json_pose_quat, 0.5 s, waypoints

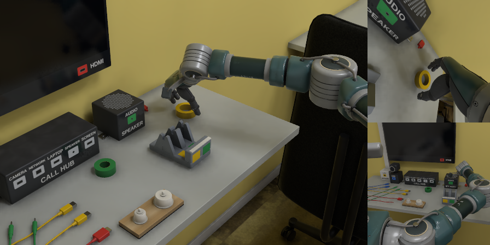R 715 -447 34, -13 -35 -93, 95 -31 -1, 78, tips 17 0 125, 21 94 125, 4 94 125, -15 128 113, -35 118 91. Base. Camera 123 648 773, 40 -74 -54, -88 -48 0
{"arm": {"position": [0.715, -0.447, 0.034], "rotation": [0.108, 0.794, 0.577, -0.159], "gripper": 0.078, "thumb": [0.017, 0.000, 0.125], "index": [0.021, 0.094, 0.125], "middle": [0.004, 0.094, 0.125], "ring": [-0.015, 0.128, 0.113], "little": [-0.035, 0.118, 0.091]}, "base": [0.000, 0.000, 0.000]}

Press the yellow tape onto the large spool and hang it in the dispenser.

{"arm": {"position": [0.716, -0.448, 0.020], "rotation": [0.109, 0.794, 0.577, -0.159], "thumb": [0.017, 0.000, 0.124], "index": [0.021, 0.093, 0.125], "middle": [0.004, 0.093, 0.125], "ring": [-0.015, 0.127, 0.113]}}
